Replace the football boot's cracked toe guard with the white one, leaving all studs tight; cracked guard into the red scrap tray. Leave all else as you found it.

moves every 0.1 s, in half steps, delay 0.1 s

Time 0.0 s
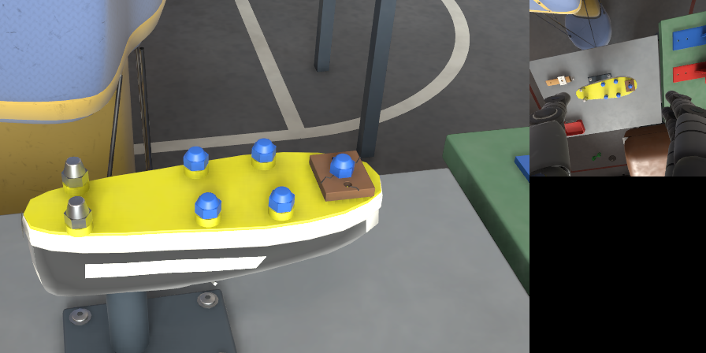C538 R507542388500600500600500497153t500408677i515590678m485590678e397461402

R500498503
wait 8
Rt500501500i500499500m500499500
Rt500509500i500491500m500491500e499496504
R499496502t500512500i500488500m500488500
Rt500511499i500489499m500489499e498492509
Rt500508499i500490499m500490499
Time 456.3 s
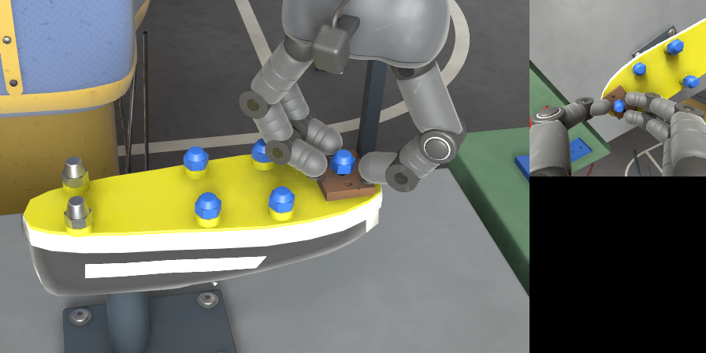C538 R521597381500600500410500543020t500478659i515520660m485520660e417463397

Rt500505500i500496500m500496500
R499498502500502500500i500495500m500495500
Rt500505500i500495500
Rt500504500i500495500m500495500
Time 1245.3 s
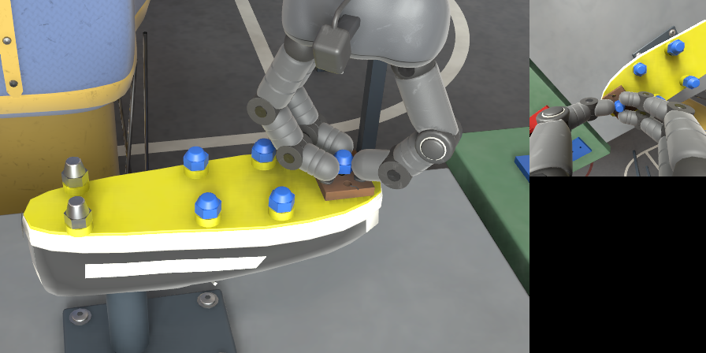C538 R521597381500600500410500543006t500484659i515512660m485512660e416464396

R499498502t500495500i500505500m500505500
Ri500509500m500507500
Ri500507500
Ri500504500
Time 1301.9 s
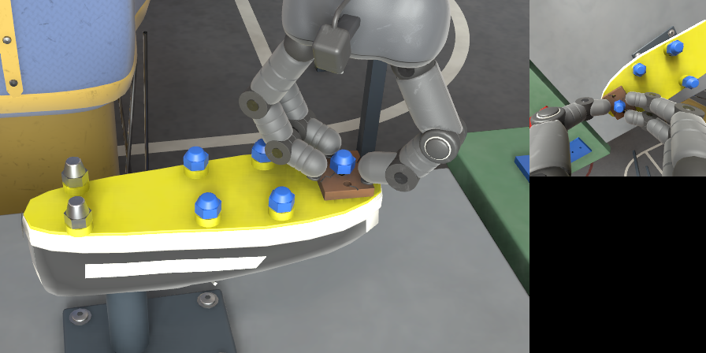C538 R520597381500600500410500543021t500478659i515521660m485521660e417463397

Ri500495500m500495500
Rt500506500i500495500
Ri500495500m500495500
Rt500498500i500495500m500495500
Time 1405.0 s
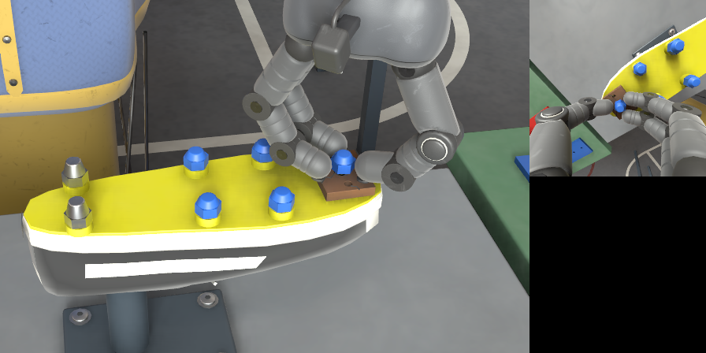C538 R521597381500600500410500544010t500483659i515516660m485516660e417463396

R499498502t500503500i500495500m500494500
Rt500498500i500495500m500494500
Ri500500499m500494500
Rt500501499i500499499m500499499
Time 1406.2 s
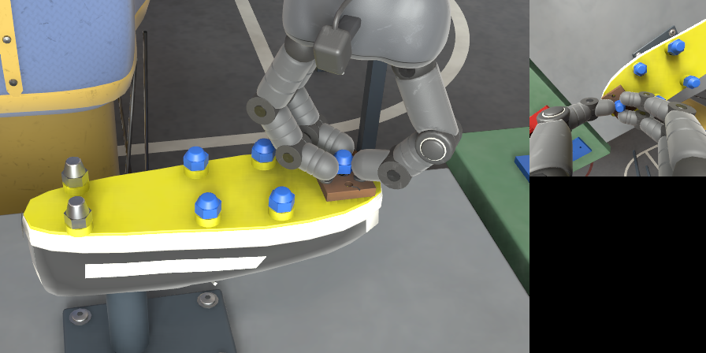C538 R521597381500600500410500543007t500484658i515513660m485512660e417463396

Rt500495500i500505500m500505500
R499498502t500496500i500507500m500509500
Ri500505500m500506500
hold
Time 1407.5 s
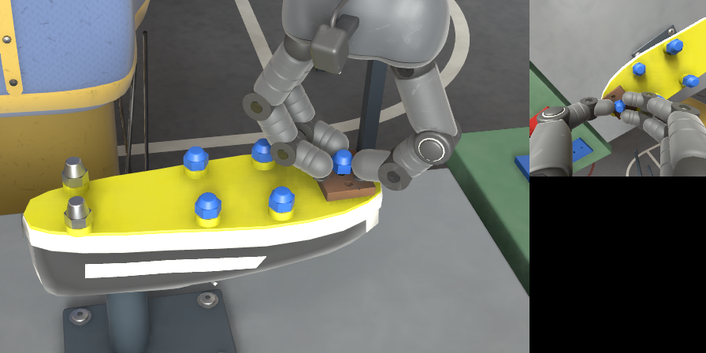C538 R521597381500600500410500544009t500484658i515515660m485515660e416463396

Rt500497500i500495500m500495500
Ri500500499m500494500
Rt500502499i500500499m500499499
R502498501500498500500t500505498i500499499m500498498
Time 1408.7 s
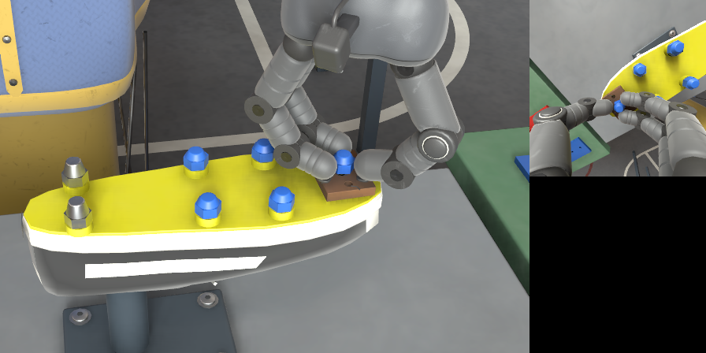C538 R521597381500600500409500542010t500481658i515513660m485513660e417463397

Rm500510500
Rt500500501m500507500
Rm500501500
Rm500498500
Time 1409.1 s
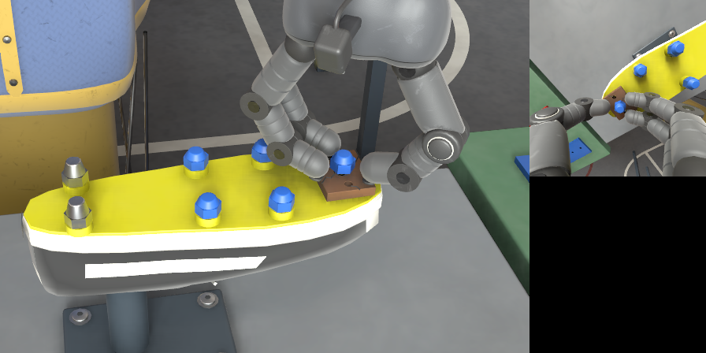C538 R521597380500600500410500543022t500477658i515520660m485523660e417463397

hold
R499498504500502500500
R499498504500504500500t500505500i500496501m500496500
R499498504500504500500m500495500
Rt500505500i500495501m500495500
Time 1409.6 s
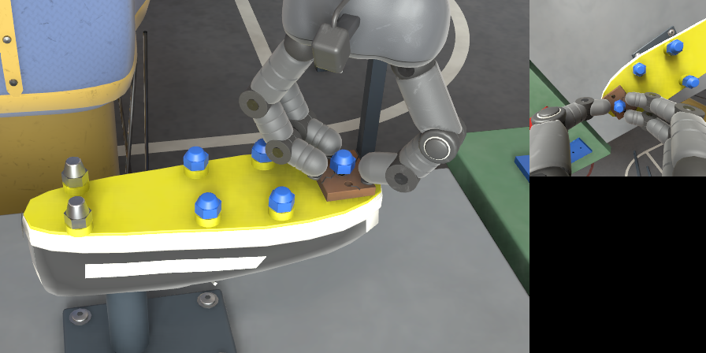C538 R521597381500600500410500544019t500479659i515520660m485520660e417463397

Rt500504500i500495500m500495500
Ri500494500m500495500
Rt500498500i500494500m500495500
Ri500494499m500495499
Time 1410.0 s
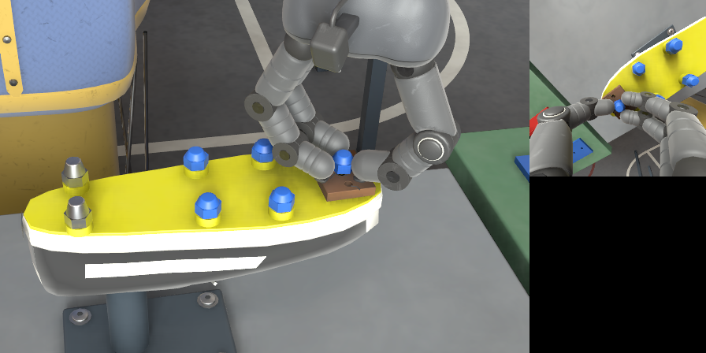C538 R521597381500600500411500545008t500484659i515514661m485514660e417463396

Rt500498499i500500499m500495499
Rt500501499i500499499m500499500
R502498501500498500500t500504498i500497498m500499499
R502498501500496500500t500505498m500498498
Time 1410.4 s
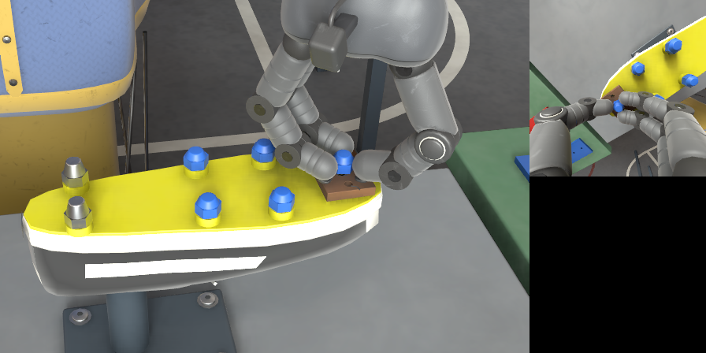C538 R520597381500600500411500545007t500482659i515511660m485510660e417463396

Rt500503499m500499499
R499498502500498500500t500500499i500500499m500501500
Rt500496500i500506499m500506500
Rt500494501i500509500m500509500
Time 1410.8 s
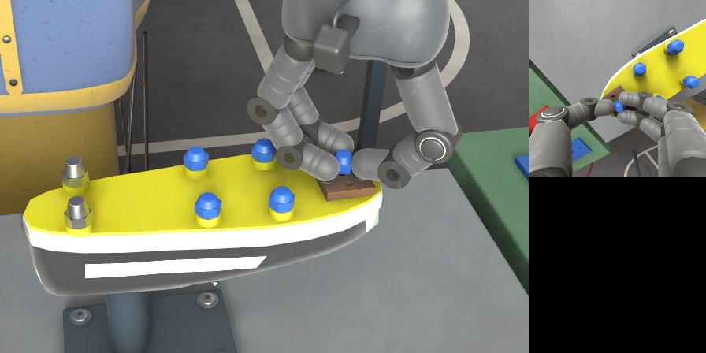C538 R520597381500600500409500542006t500483658i515511660m485511660e417463396

Rt500495501i500509500m500509500
hold
hold
hold
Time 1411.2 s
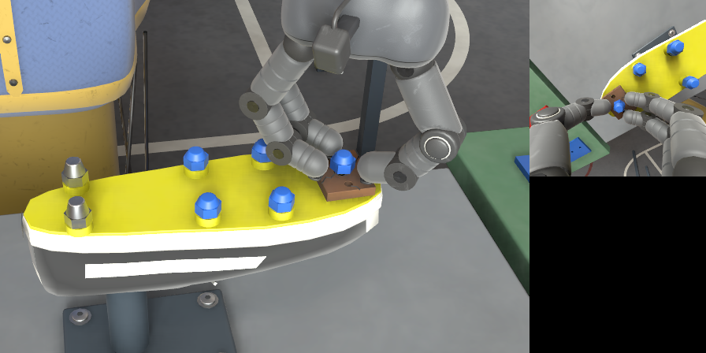C538 R520597381500600500409500543021t500478659i515521660m485521660e417463396

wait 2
R502498501500502500500
R502496501500504500500t500505500i500496500m500496500
R500498503500504500500t500506500i500495500m500495500
R500498503
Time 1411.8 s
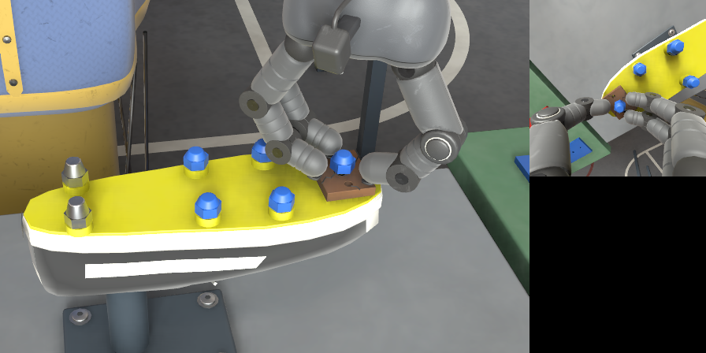C538 R521597381500600500410500544017t500480659i515519660m485519660e417463396

Rt500504500i500495500m500495500
Rt500503500i500495500m500495500
Rt500503500i500495500m500495500
Rt500498499i500495500m500495500
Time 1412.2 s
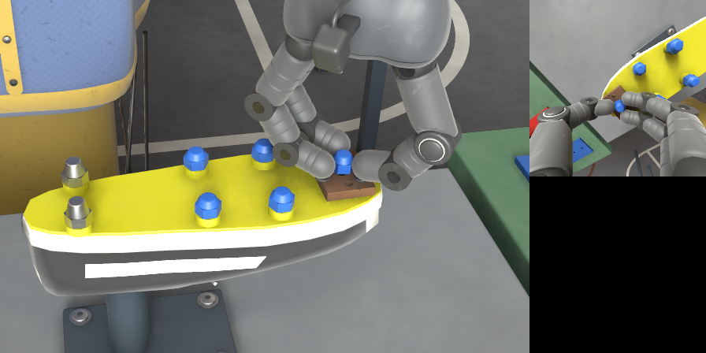C538 R521597381500600500411500545007t500485659i515513660m485514660e417464396

Ri500501500m500495500
Rm500495500
R500498500498498499500t500502499i500499499m500499499
R500498500500496500500t500505499i500496499m500498498
Rt500505498i500495498
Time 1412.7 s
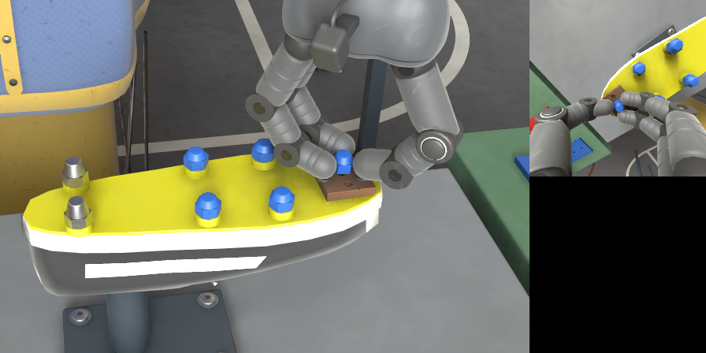C538 R521597381500600500410500544007t500483658i515513660m485510661e417463396

R502498501500498500500t500501499i500499499m500501498
R499498502t500496500i500505500m500506499
Rt500493501i500509500m500509500
Rt500493501i500509501m500509501
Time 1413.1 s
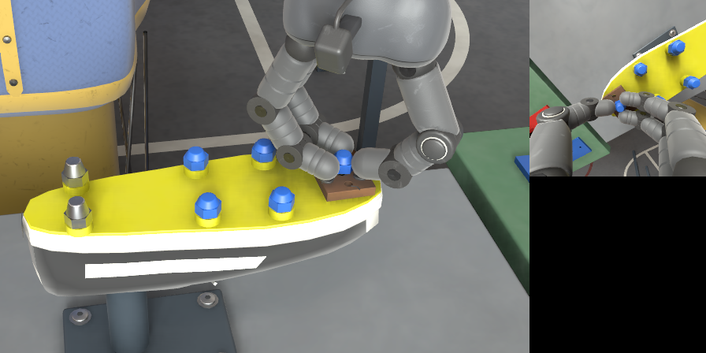C538 R521597381500600500409500542006t500484658i515513659m485513659e417463396

R500498503t500496501i500505501
Ri500502500m500502500
hold
hold
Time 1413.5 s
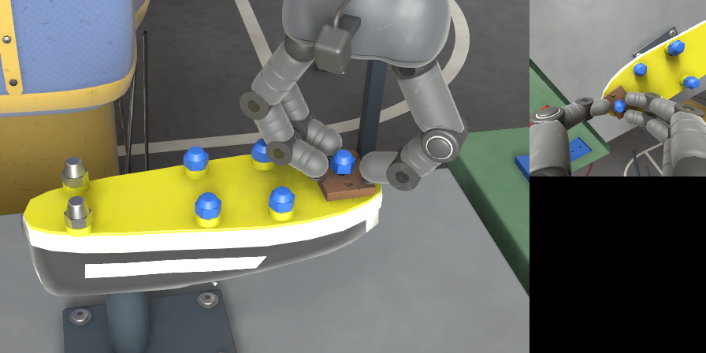C538 R521597381500600500409500542021t500478659i515521660m485521660e417463396

hold
R499498502500502500500
R499498502500506500500t500505500i500496500m500496500
Rt500506500i500495500m500495500
R500498503t500506500m500495500
Rt500504500i500495500m500495500
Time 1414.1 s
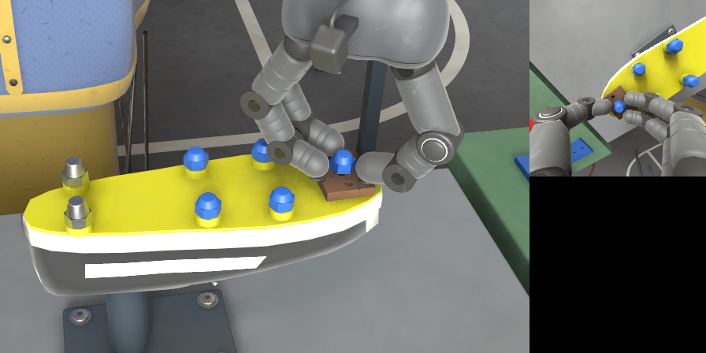C538 R521597381500600500411500545014t500481659i515518660m485518660e416464396

Rt500503500i500495500m500495500
Rt500498500i500495500m500495500
Ri500495500m500495500
Ri500501500m500495500
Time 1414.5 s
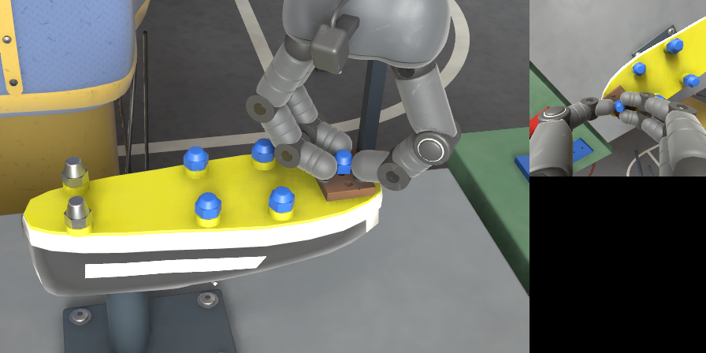C538 R521597381500600500411500545007t500483659i515512660m485512661e416464396

Rt500501499i500500499m500499499
R502498501500498500500t500504498i500498498m500499498
R502498501500496500500t500505497i500496498m500497497
Rt500503498i500497499m500498498
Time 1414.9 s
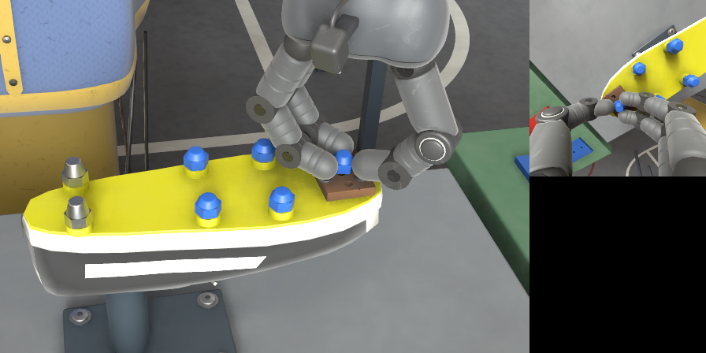C538 R521597381500600500410500543005t500484658i515512660m485511660e416464396

R499498502499498502500t500500499i500500499m500500499
Rt500496500i500505500m500505500
Rt500494501i500509501m500509501
Rt500494501i500509501m500509501
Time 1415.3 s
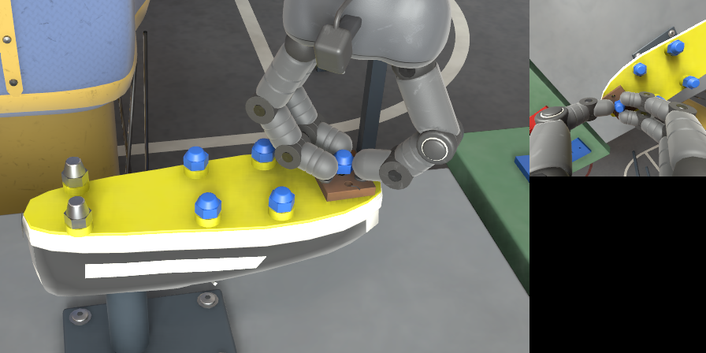C538 R521597381500600500410500543009t500482658i515514659m485514660e417463397

Rt500497501
R500498503i500502500m500502500
hold
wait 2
R499498502500502500500
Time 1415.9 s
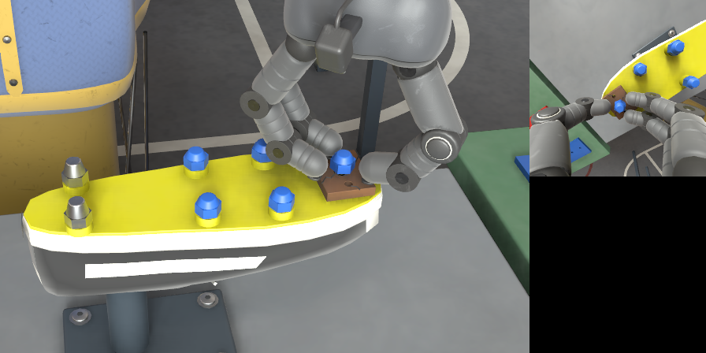C538 R521597381500600500410500543020t500478659i515521660m485521661e417463397

R500498503500504500500t500505500i500496500m500495500
Rt500506500i500495500
Ri500495500m500494500
Rt500504500i500495500m500494500
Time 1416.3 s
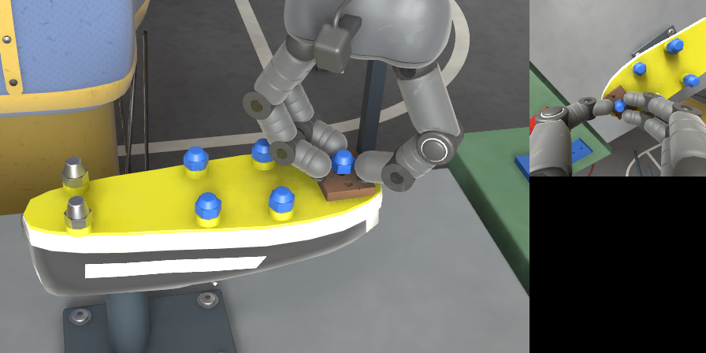C538 R521597381500600500410500544011t500483659i515517660m485516661e417464396

Rt500503500i500495500m500494500
Rt500498500i500495500m500494500
Ri500500499m500494499
R499498502t500501499i500499499m500499499
Rt500504498i500498498m500498498
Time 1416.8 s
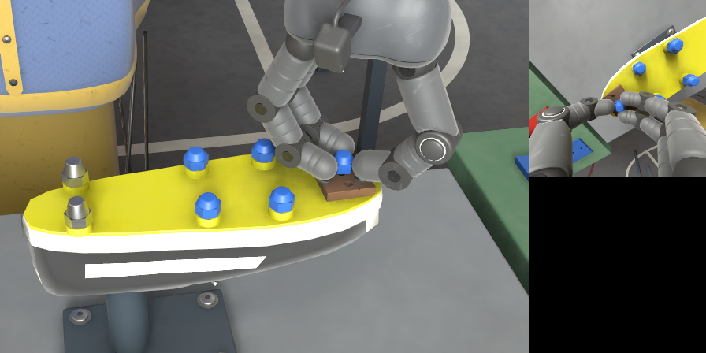C538 R521597381500600500410500544006t500483659i515513661m485510661e417464396

R502498501500498500500t500505497i500497498
Rt500503498i500497499
R499496502498498499500t500502499
Rt500501500i500499500m500499500
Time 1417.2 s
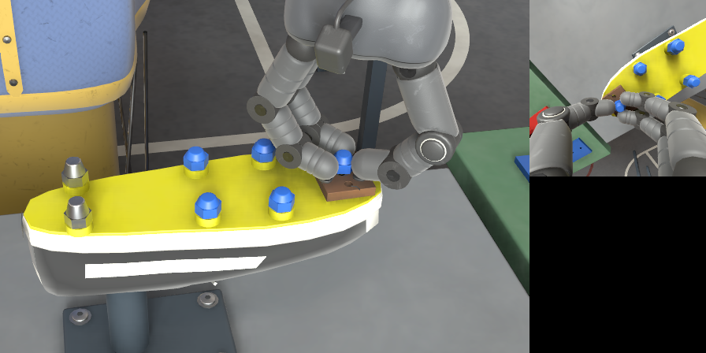C538 R521597381500600500410500543004t500485658i515513660m485511660e417463397

Rt500499500i500501500m500501500
Rt500497500i500503500m500502500
Rt500496500i500504500m500504500
Rt500495500i500505500m500505500
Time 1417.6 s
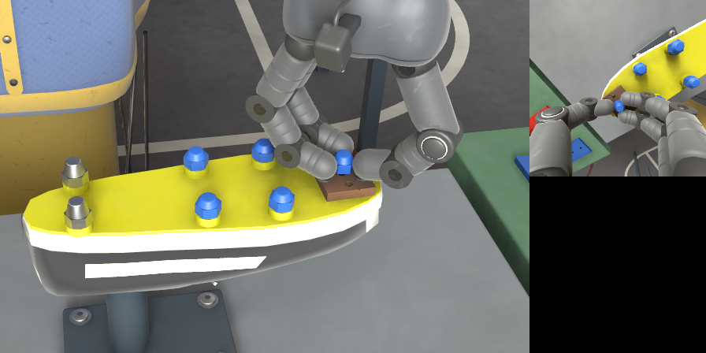C538 R521597381500600499410500543008t500483658i515514660m485512661e417463397

Rt500496500i500506500m500510500
Rm500507499
hold
Rm500501500
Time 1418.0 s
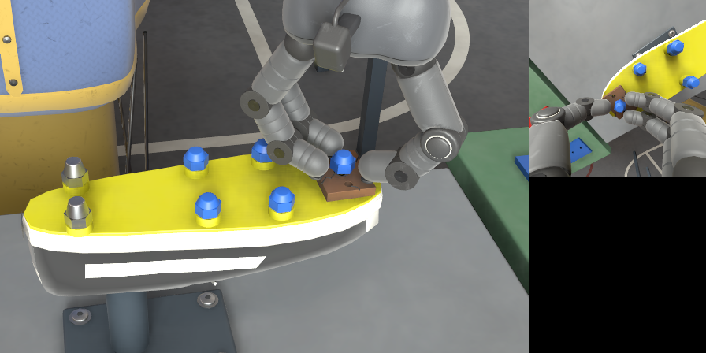C538 R521597381500600499410500543020t500478658i515521660m485521660e417463397

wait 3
R500500503500504500500t500504500i500496500m500496500
Rt500505500i500495500m500495500
Rt500505500m500495500
Rt500503500i500495500m500495500
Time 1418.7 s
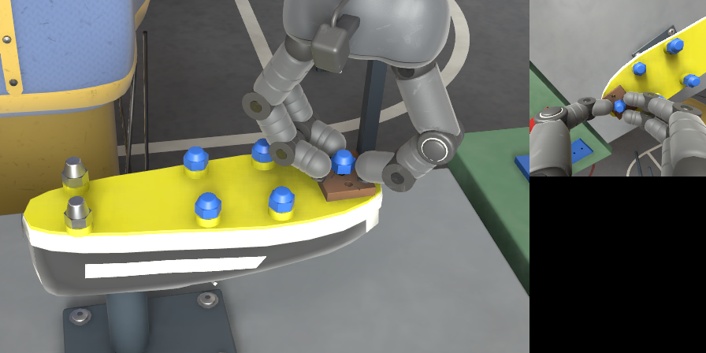C538 R521597381500600499410500545012t500483658i515516660m485517660e417464396

Rt500503500i500495500m500495500
Rt500503500i500495500m500495500
R499498502t500499500i500498500m500495500
Ri500501500m500495500
Rt500500499i500499499m500499499
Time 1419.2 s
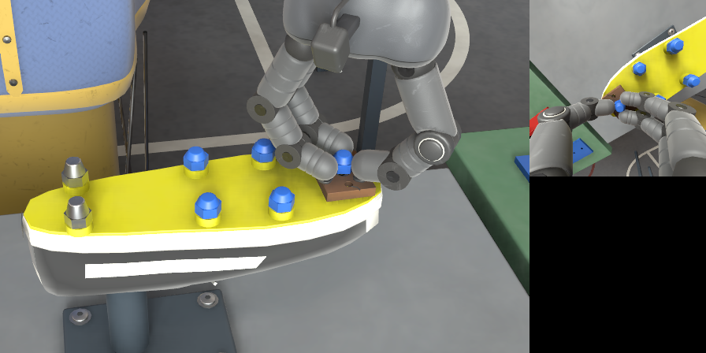C538 R521597381500600499410500544006t500484659i515513660m485511661e417464396

Rt500503499i500498499m500499499
R502498501500498500500t500505498i500496498m500498498
Rt500504499i500497499
R499498502500498500500i500497499m500497498
R499498502500498500500t500501499i500499499m500498499
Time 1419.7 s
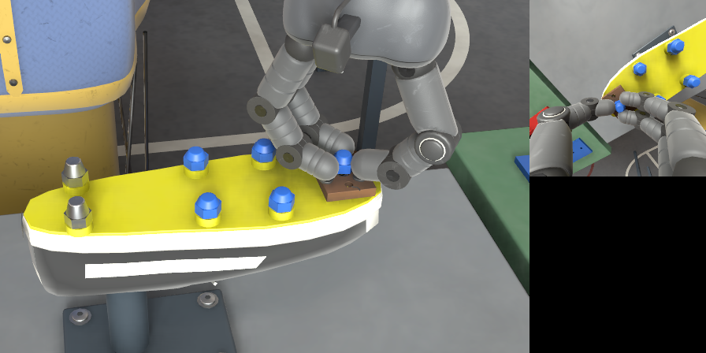C538 R521597381500600499410500544004t500485658i515512660m485511660e417463396

Rt500499500i500501500m500500501
Rt500498500i500502500m500502500
Rt500497500i500503500m500503500
Rt500496500i500504500m500505500
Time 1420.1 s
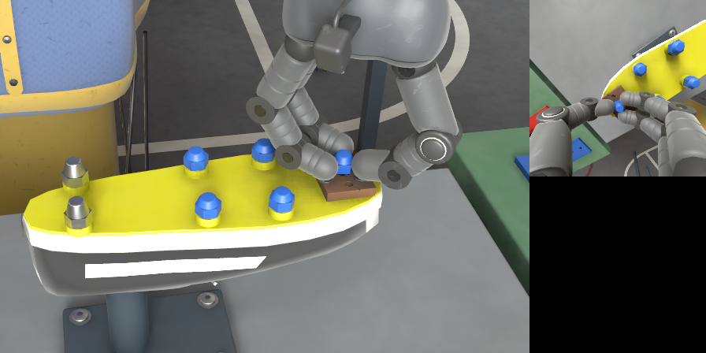C538 R521597381500600500410500543006t500484658i515513660m485512661e417463396

Rt500494500i500507500m500509500
Rt500496500m500509500
hold
Rm500502500
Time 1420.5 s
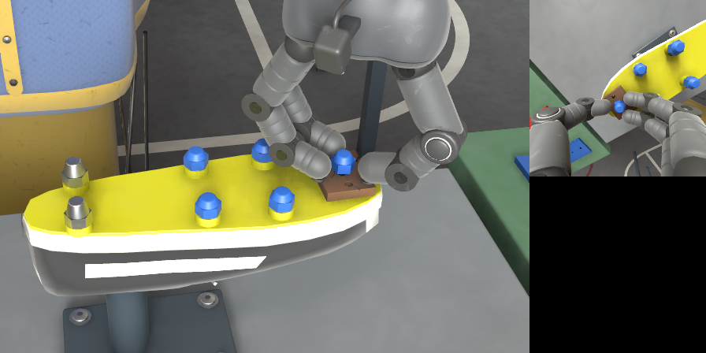C538 R521597381500600500410500543020t500478658i515519660m485521660e417463396

Rm500499500
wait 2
R500498503500502500500
R500496503500504500500t500505500i500495500m500495500
hold
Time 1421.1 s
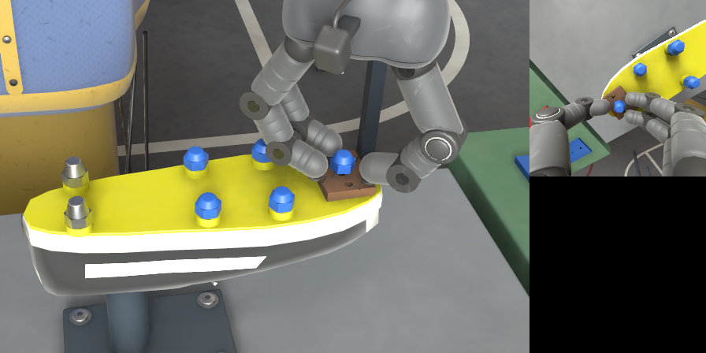C538 R521597381500600500410500543021t500478658i515520660m485521660e417464396

R499498502i500495500m500495500
Rt500503500i500495500m500495500
Rt500503500i500495500m500495500
Rt500503500i500495500m500495500
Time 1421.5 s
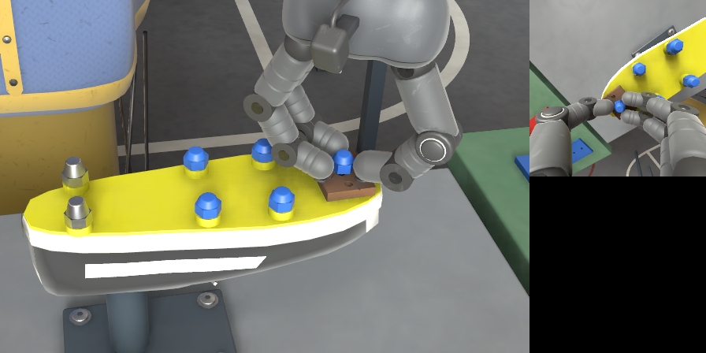C538 R521597381500600500410500544010t500483658i515515660m485515660e417464396

Rt500499500i500495500m500495500
Ri500500499m500494500
R500498503500498500500t500501499i500499499m500499499
Rt500504498i500498499m500499498
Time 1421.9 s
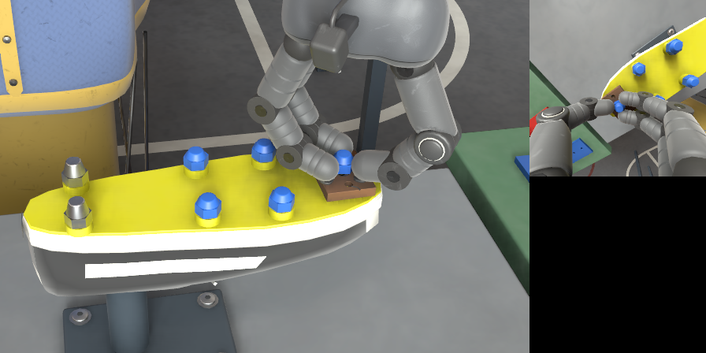C538 R520597381500600500410500544006t500483659i515511660m485511661e417464396

R502498501500498500500t500506497i500497498m500498497
R500498503500498500500t500502499i500498499m500498499
Rt500498501i500501500m500499501
Rt500496501i500502500m500501501
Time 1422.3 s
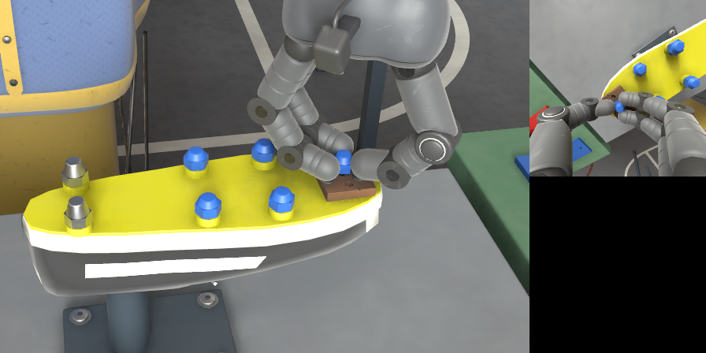C538 R521597381500600500410500543004t500485658i515511660m485511660e417463396

Rt500495500i500504500m500503500
Rt500495500i500504500m500504500
Rt500494500i500508500m500510500
Rt500498500m500508499
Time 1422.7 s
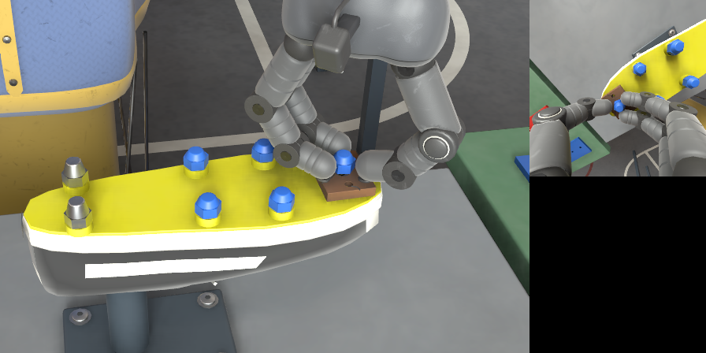C538 R521597381500600500410500543013t500479659i515515660m485514661e417463396

Rm500505499
Rt500501500
hold
hold
R500498500500502500500
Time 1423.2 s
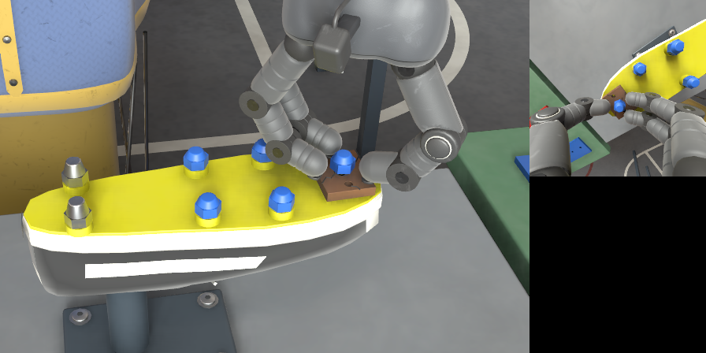C538 R521597381500600500410500543021t500478658i515521660m485521660e417463396

R500498500500504500500t500505500i500496500m500496500
Ri500495500m500495500
Rt500505500
Rt500503500i500495500m500495500
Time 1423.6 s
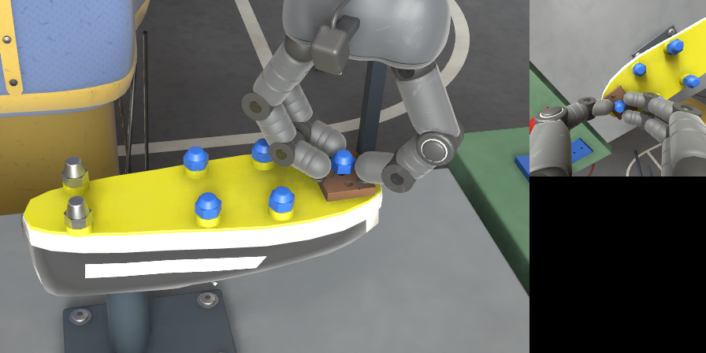C538 R521597380500600500410500544012t500482658i515516660m485517660e417464396

Rt500503500i500495500m500495500
Rt500503500i500495500m500495500
Rt500499500i500495500m500495500
Ri500499500m500495500
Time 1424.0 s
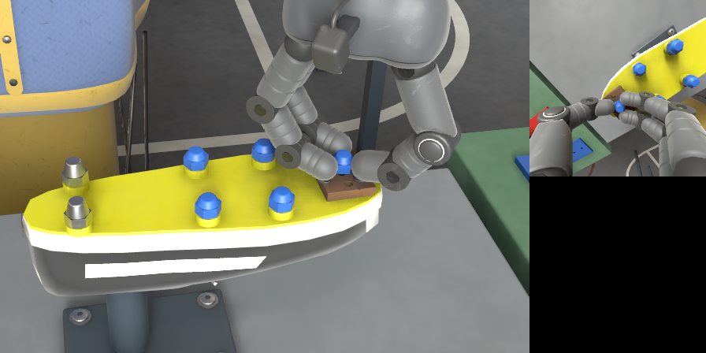C538 R521597381500600500410500544005t500484659i515512660m485512661e417464396

Ri500501500m500494500
R500498500500498500500t500502499i500499499m500499499
Rt500505498i500497498m500498497
R502498501500498500500t500504498i500497499m500498498
Rt500500499i500499500m500499500
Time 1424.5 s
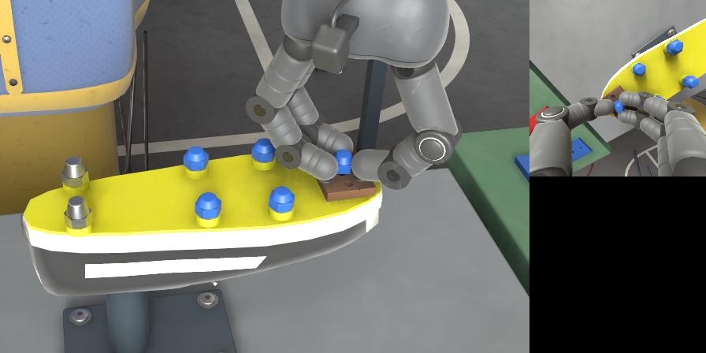C538 R521597381500600500410500543004t500485658i515511660m485511660e417464396

R499498502t500497501i500502501m500500501
Rt500496501i500503501m500501501
Rt500495500i500505500m500503500
Rt500495500i500506500m500504500
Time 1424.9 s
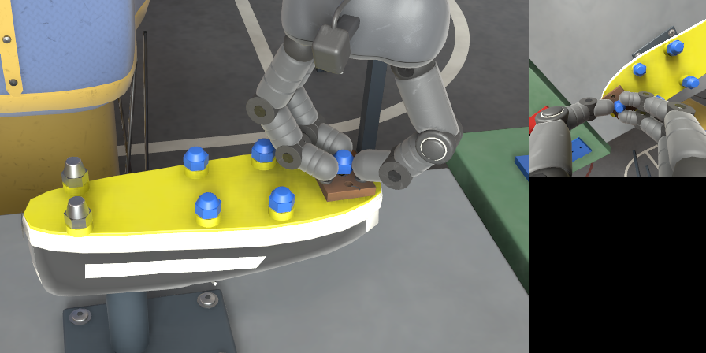C538 R520597381500600500410500543007t500482659i515512660m485512661e416464396

Rt500496500i500507500m500511500
Rt500499500i500505500m500511499
Rm500509499
Rm500503499
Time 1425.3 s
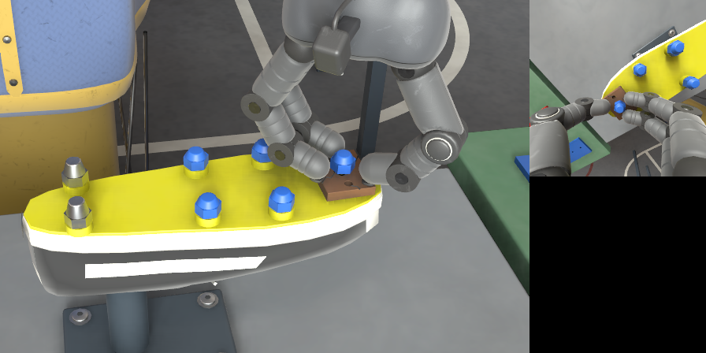C538 R520597380500600500410500543021t500478659i515520660m485522660e417464396

Rm500498500
hold
R500498503m500497500
R500498503500502500500t500504500i500495500m500496500
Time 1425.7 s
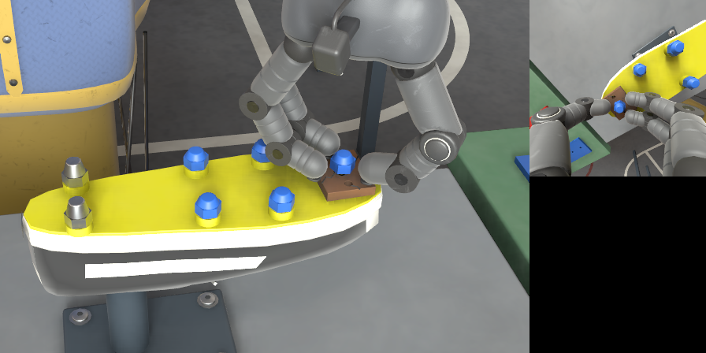C538 R521597380500600500410500543021t500478659i515520660m485521660e417464396

R500498503500504500500t500505500m500495500
Ri500495500m500495500
Rt500503500i500495500m500495500
Rt500503500i500495500m500495500
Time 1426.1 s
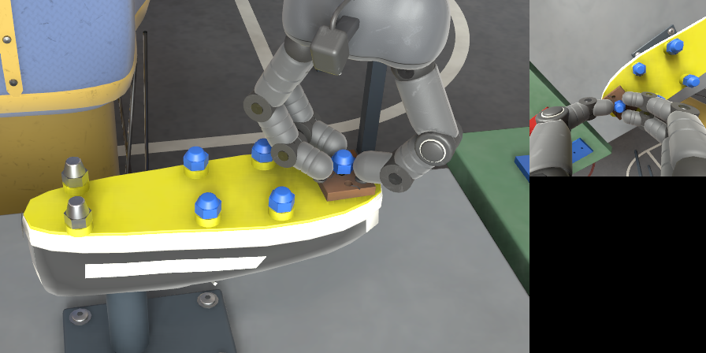C538 R521597381500600500411500545010t500483659i515515660m485516660e417464396

Rt500503500i500495500m500495500
Rt500499500i500495500m500495500
Ri500500499m500495500
Rm500494499
R500498503498498499500t500502499i500498499m500499499
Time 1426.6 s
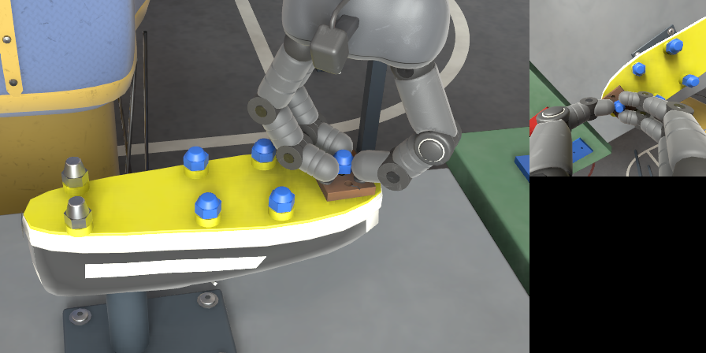C538 R520597381500600500410500545006t500483659i515511661m485512661e416464396

R502498501500496500500t500504498i500496499m500498498
Rt500505498i500495499
R500498503500498500500t500502499i500499499m500500499
Rt500497500i500506500m500505500
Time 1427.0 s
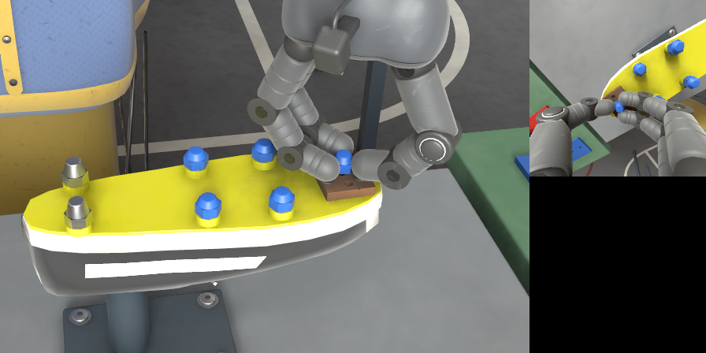C538 R521597381500600500410500543004t500485658i515510660m485511660e416464396

Rt500494501i500510500m500509500
Rt500494500i500510500m500509500
hold
Ri500502500
